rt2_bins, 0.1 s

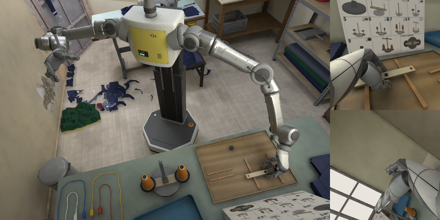R 532 -181 607, 23 97 7, 97 -22 -5, 104, tips 9 -10 133, 25 112 135, 7 113 135, -11 113 131. L 440 764 26, 32 -48 -82, -83 -56 0, 19, tips 15 -26 134, 16 -75 135, 7 -47 80, -11 -44 71. Base. Camera 965 495 1104, -54 -29 -79, -37 92 -9

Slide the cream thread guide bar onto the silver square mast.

0 128 128 128 128 128 128 0 128 128 128 128 128 128 128 128 128 128 128 128 128 128 128 128 128 128 218 128 125 128 128 131 128 128 128 128 128 128 128 128 128 128
